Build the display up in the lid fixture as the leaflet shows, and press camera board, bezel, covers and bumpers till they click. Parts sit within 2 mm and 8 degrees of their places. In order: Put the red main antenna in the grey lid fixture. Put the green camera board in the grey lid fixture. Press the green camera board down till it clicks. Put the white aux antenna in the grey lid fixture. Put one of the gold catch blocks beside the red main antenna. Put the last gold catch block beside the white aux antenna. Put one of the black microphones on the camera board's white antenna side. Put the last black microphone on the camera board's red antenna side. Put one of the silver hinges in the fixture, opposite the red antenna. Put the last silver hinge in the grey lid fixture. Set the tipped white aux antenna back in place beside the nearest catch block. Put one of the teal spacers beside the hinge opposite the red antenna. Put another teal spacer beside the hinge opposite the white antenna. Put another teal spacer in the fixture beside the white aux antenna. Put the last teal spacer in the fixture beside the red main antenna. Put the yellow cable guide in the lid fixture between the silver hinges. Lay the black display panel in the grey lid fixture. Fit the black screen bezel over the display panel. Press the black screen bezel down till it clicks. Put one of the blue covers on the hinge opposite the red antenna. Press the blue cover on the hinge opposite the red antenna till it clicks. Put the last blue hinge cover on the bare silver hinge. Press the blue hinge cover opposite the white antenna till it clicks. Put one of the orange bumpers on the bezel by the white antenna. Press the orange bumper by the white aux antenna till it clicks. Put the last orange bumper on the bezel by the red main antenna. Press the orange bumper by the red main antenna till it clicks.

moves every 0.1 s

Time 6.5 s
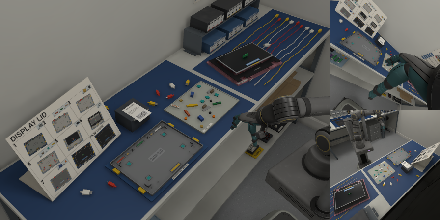C543 R566714448500600500440500580080t513490603i518589604m503590605e659682448

R500499502
B503504505
B509515518
B517530534
B524542547
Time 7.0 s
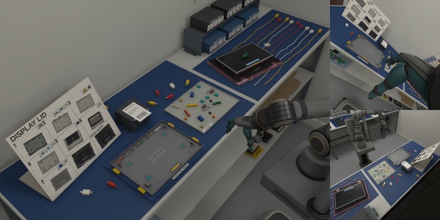C543 R559714441500600500435500576080t513490603i518589604m503590605e653682447

B527548554
B526548554
B522541547
B516528533
R503499502 B508513515
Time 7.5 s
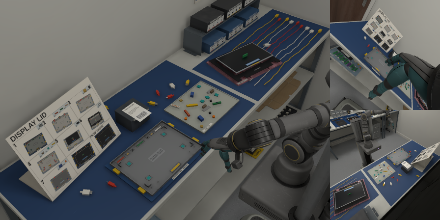C543 R539714420500600500424500565080t513490603i518589604m503590605e632682441

hold
hold
hold
hold
hold
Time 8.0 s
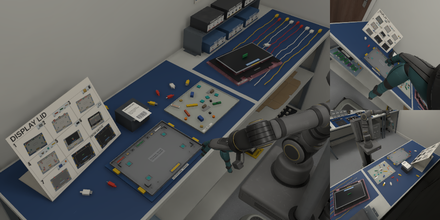C543 R540714420500600500424500565080t513490603i518589604m503590605e631682440

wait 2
Rm500499500
Ri498500500m500487500
Ri497500500m500460488
Ri496500500m501453471
Rm502463460
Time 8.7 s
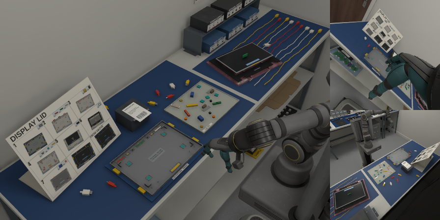C543 R540714420500600500424500565069t513490603i515589604m503554595e631682440

Ri498500500m502483468
hold
hold
Rm500499498
R500498502m500500499
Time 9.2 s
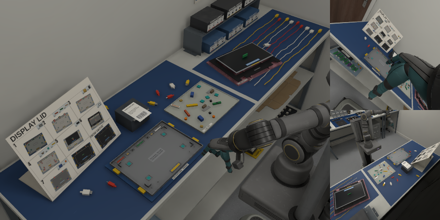C543 R540714420500600500424500565060t513489603i513589604m505536563e631682441

R500495502
R500492505t500505501i500495501
R499491510500501500500t500509500i499490499
R498494523500502500500t500512496i500489496
R496501539500504500500t500513489i500488489
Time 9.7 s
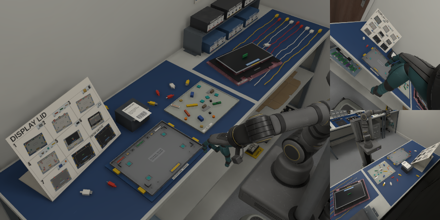C543 R540712424500600500425500566044t513500602i513577602m505537563e631681441

R495511555500505500500t500514493i500490496
R494521568500506500500t501521498i501480497m500500498
R494529575500506500500t500499498i500500496m499500500
R494535578500507500500t500504498i500496498m500500499
R494538579500507500500t501516492i502485494m500500498
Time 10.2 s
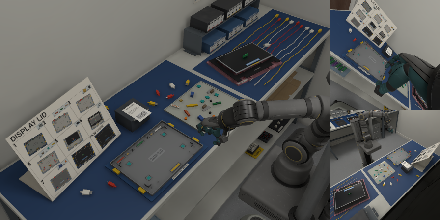C543 R537722452500600500430500572025t513513596i513566596m505537562e635681443

R494539579500507500500t499496496i499504497m500500501
R494539579500507500500t500503500i501496498m500499500
R494540579500507500500t500494498i499506498m500500502
R494540579500507500500t500495497i500506498
R494540579501507501500t500491498i499509499
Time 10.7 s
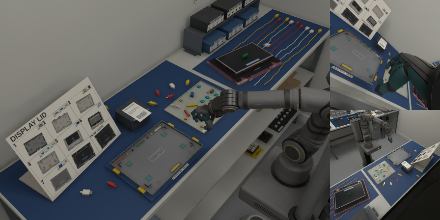C543 R534738484501600499438501578023t513514591i513565592m505537562e629679448

R494539578501507501500
R493539578501507501500
R493540578500507500500
R493540579500507500500
R493539579500506501500
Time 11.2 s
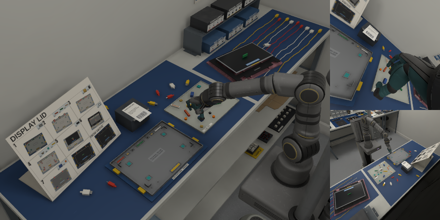C543 R531755516501600499446501584033t513508592i513570592m505537563e616678466

R493539579500507501500
R493539578501507501500
R493540577501507501500
R494540570501506500500
R495540558501505500500
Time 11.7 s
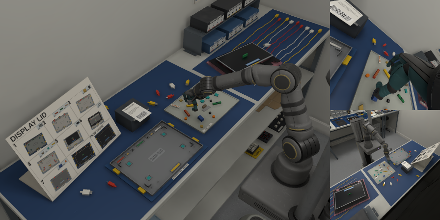C543 R528771547501600499454501589033t513508592i513570592m505537563e605687490

R496537542501504500500
R497534525
R498527512
R499520505
R500512501
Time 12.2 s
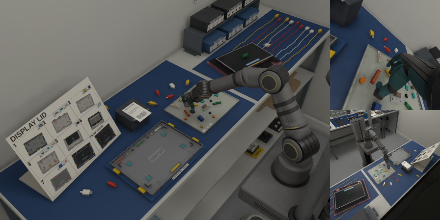C543 R527784555501600500456501590033t513508592i513570592m505537563e598695498

R500506500
hold
hold
hold
R500503500
R500508500
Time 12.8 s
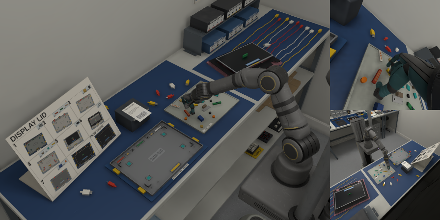C543 R527785555500600500456500590033t513508592i513570592m505537563e597695498

R500513500e497505505
R499515500500499500500
R500515500
R499513500
R500509500
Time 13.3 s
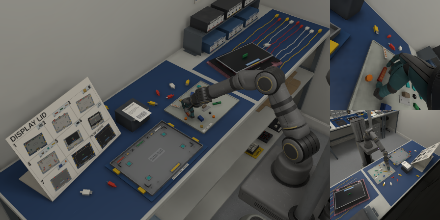C543 R527791555501600500456500590033t513508592i513570592m505537563e596698500

hold
hold
Rt500503499i500498499
Rt500505499i500495499
Rt500505499
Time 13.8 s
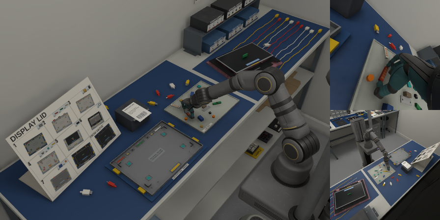C543 R527792555500600500456500590028t513511591i513567591m505537563e595698500

Ri501495500
Rt500503500i500499500
Ri500498500m500500499
Rt500505499i500496499m500500497
Rt501506499i501494499
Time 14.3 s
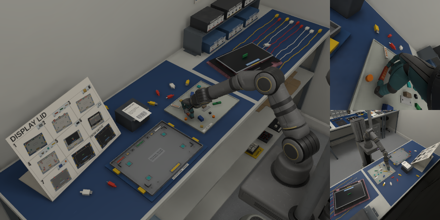C543 R527792555500600500456500590025t513513591i513566591m505537561e595698500

Rm500500497
Rt501506499i501493498m500500497
Rt500506499
Rm500500497
hold
hold
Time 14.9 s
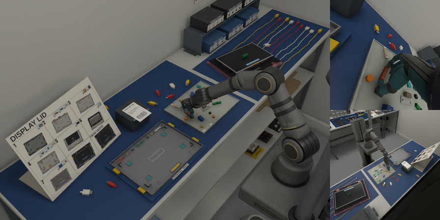C543 R527792555500600500456500590025t513513590i513565591m505537556e595698500

R500496500m500500498
R500492500
R498485497500503501500
R496480492500507501500m500501498
R491477482500515500500
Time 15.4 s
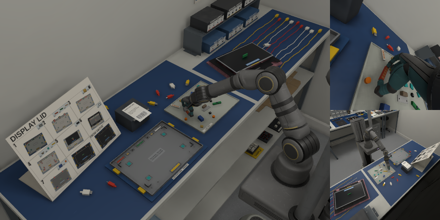C543 R526787554500600500460500591025t513513591i513565591m505537554e596696499

R486477471500524500500
R480482459500534500500
R477488452500541500500
R475494448500545500500
R474497447500545500500
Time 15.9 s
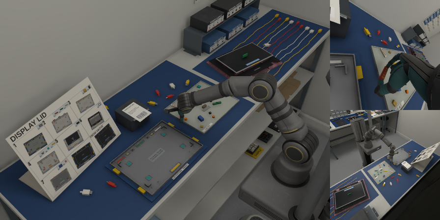C543 R518781536499600500510500599025t513513591i513565591m505538553e587697490

R476499449500543500500
R479500454500538499500
R485500465500529499500
R490500477500520499500
R496500488500511500500
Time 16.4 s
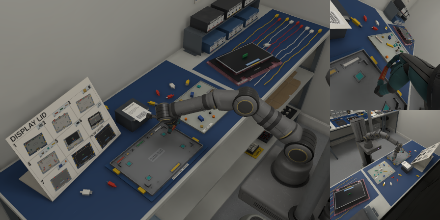C543 R510781520500600500553500585025t513513591i513565591m505538553e573708484

hold
hold
R500499501
R500499501e501502504
hold
hold
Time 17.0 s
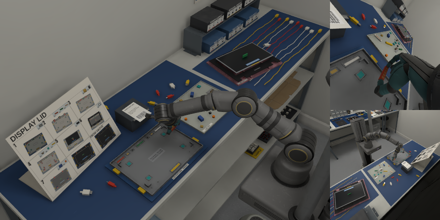C543 R510781519500600500555500583025t513513591i513565591m505538553e572710484

hold
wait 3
R502499501
hold
hold
hold
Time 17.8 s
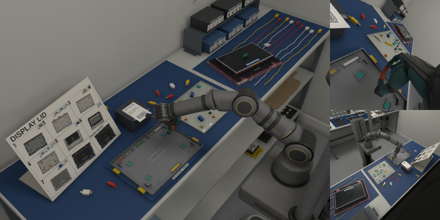C543 R510781519500600500555500583025t513513591i513565591m505538553e572710484

hold
R500500501 B501503500
B504511500
B508524500
B512537499
R498500499 B516548499
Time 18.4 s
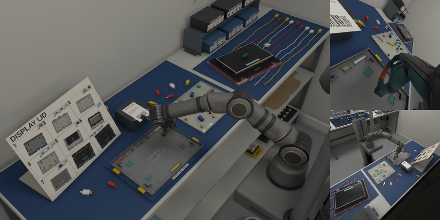C543 R503781515499600500555500583025t513513591i513565591m505538553e565710480

B519556499
B521561500
B521564499
B521563499
B520560499
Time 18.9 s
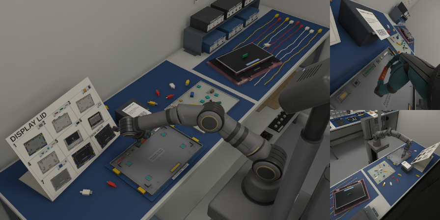C543 R476781499500600500555500583025t513513591i513565591m505538553e537710464

B518553500
B515544499
B511533499
B507521500
R502499501
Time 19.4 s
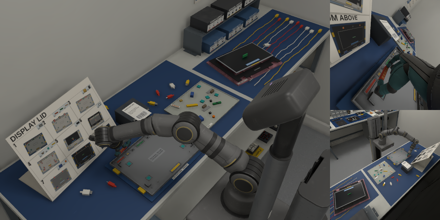C543 R457781488500600500556500583025t513513591i513565591m505538553e519710453

hold
hold
hold
hold
hold
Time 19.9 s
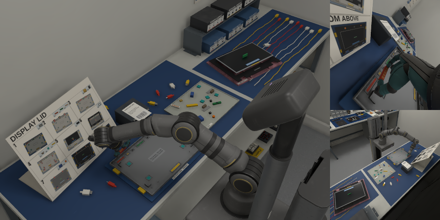C543 R457781488500600500555500583025t513513591i513565591m505538553e519710452

hold
R498502495500503500500
R495505490500507500500
R493510487500509500500
R493513488499509500500
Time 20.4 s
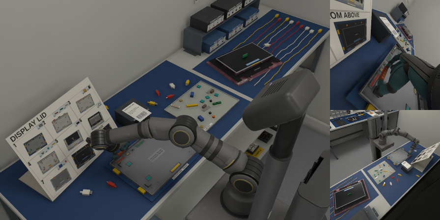C543 R455783485500600500561500579025t513513591i513565591m505538553e516713451

R496513492
R498510496
R500505499500501500500
R500502500
hold
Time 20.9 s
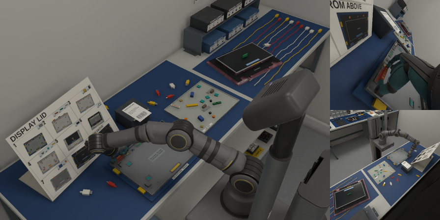C543 R454786483500600500564500577025t513513591i513565591m505538553e514717451

hold
hold
R501503500
R501506500
R501508500
R501508500
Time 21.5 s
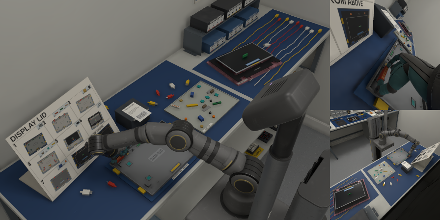C543 R454788483500600500564500577025t513513591i513565591m505538553e514718450

R501506501
hold
R501501501
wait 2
R501501500
R500502500t501505499i500495499
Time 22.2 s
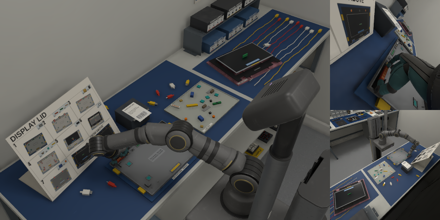C543 R454789483500600500564500577025t513513591i513565591m505538553e514718451

Rt500502500i500498500
Rt500499500i500501500
Rt498498500i500501500
Rt500497500i500501499
Ri500501500
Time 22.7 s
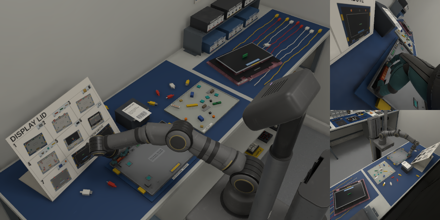C543 R454790483499600500564501576028t512512590i513567591m505538553e514718451

Ri500501500
Rt501497500i500501500
Rt500497501
hold
hold
R500497499t500497500
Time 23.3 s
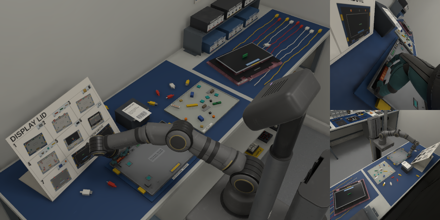C543 R454789483499600500564501576029t513511591i513568591m505538553e514718451

R501492500t500495501i500501501
R506484504500501499500
R514478511500502500500t500499501i500502501m500499503
R529478523500504500500m500500505
R542482533500506500500m500500505
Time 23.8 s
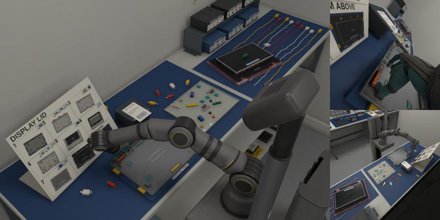C543 R458784485500600500566501575033t513507592i513570592m505537555e517713452

R554488543500508500500m500500505
R561494548500509500500m500499504e534470519
R564498550500509499500m500499504e534475519
R565499551500509499500e533479518
R565499551500509499500
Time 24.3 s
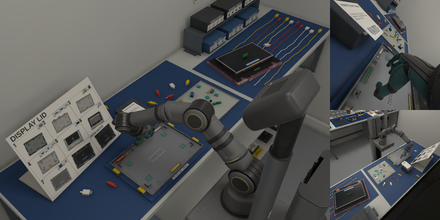C543 R482781505500600500574500567033t513508592i513570592m505536562e530701459

R565499551500509500500
R565500551500509500500
R565500551500510500500
R565500551500510500500
R565500551500509500500
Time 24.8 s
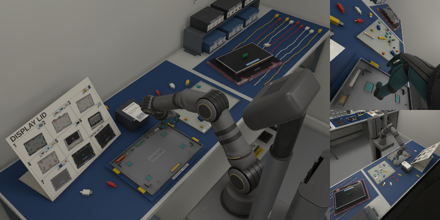C543 R508781526500600500583501556033t513508592i513570592m505536562e541696465

R565500551500509500500e522503519
R565499551500509499500e521507521
R564499551500509499500e520510522
R564499551501509500500e519513523
R565500550501509500500e519517525
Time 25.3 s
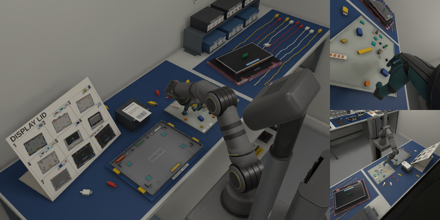C543 R535781548500600499589500545033t513508592i513570592m505536562e549699474

R565500550501509500500
R563500549501509500500
R558501546500508500500
R547504537500507500500
R535508527500505500500
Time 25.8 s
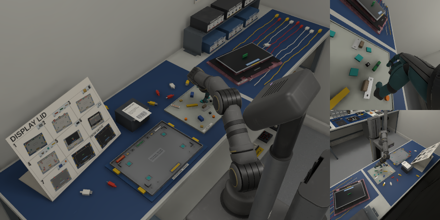C543 R560781567500600499594501533033t513508592i513570592m505536562e557710485

R520510515501503500500
R509509507
R503506502
R500503501
hold
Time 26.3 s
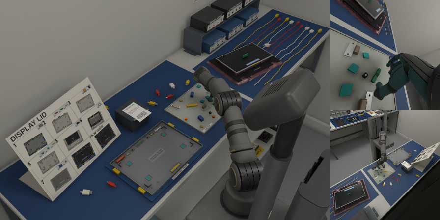C543 R565785571500600500595500531033t513508592i513570592m505536562e558714488

hold
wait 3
R499499499
hold
hold
hold
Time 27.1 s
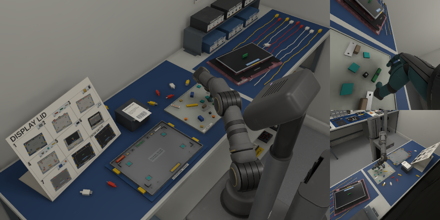C543 R565785571500600500595500531033t513508592i513570592m505536562e558714488

hold
R500504501
R499508501
R499512502
R499514502
R499514502
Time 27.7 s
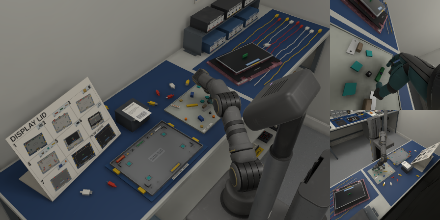C543 R564789572500600500595500531033t513508592i513570592m505536562e557716489

R499513502
hold
hold
hold
Rt500503498i500497499
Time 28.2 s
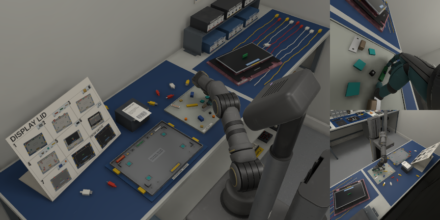C543 R564791572500600500595500531033t513508592i513570592m505536562e557718489

Rt500505498i500495499
hold
Rt501504499i501495500
Ri500499500
Rt500502500i500498500
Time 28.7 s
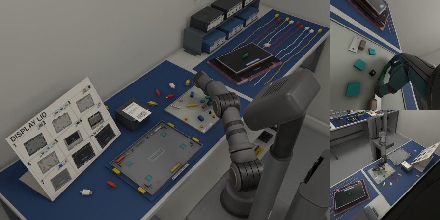C543 R564791572500600500595500531026t514513590i513566591m505536562e557718489

Rt500505500i501495499m500500497
Rt500506499i501493498
hold
Rt501507499m500500497
hold
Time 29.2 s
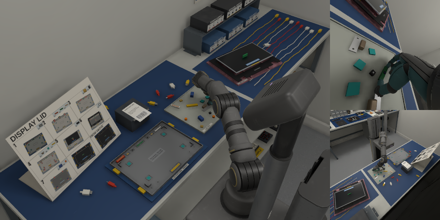C543 R564791572500600500595500531024t513513590i513565591m505537558e557718489

Rt500506499m500500497
Rm500500497
hold
hold
R500496500m500500498
R499491500
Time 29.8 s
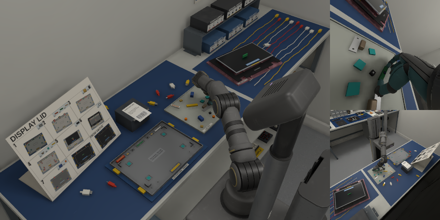C543 R564791572500600500595500531024t513513591i513565591m505537555e557718489

R494482496500499500500
R486476490500497500500m500501499
R471475479500494500500
R457478469500492500500e490465477
R445485460500491499500
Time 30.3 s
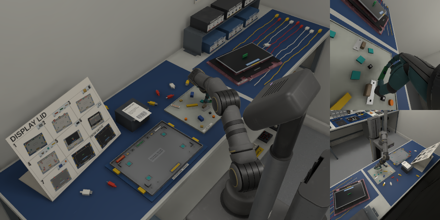C543 R557783567500600500593500536025t513513591i513565591m505537553e555709484

R438491455500490499500
R434497452499489500500
R433499452499488500500
R433500452499488500500
R433500452500489500500e482490480
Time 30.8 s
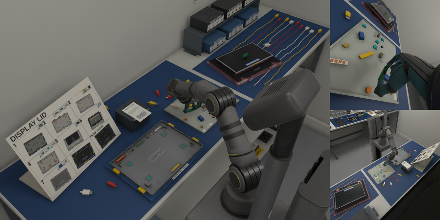C543 R530781547500600500586500550025t513513591i513565591m505538553e547699473

R434500452500489500500
R434499452500489500500
R434500452499488500500
R433500452499488500500
R433500452499489500500
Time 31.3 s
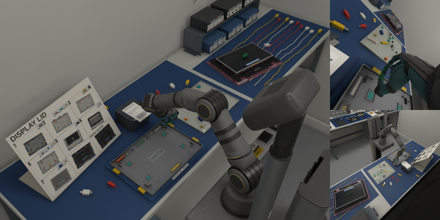C543 R503781527500600500577499564025t513513591i513565591m505538553e539698465

R434500452500489500500
R437501454500489500500e476513489
R443503458500490500500
R456508468499492501500
R469512478499495501500
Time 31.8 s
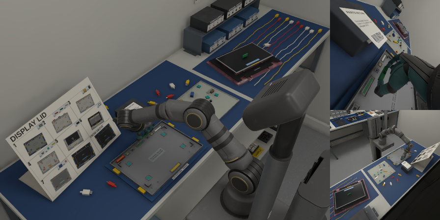C543 R478782508501600500567499575025t513513591i513565591m505538553e528703460

R483513488500497501500
R493511495
hold
R501504501
hold
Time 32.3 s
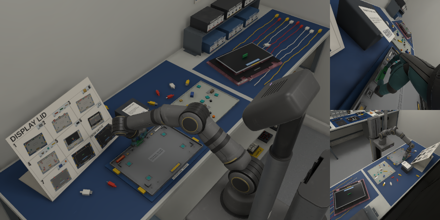C543 R473786505500600500565500576025t513513591i513565591m505538553e525706460

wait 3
R500499500
hold
R500502500
R501505500
R502508500
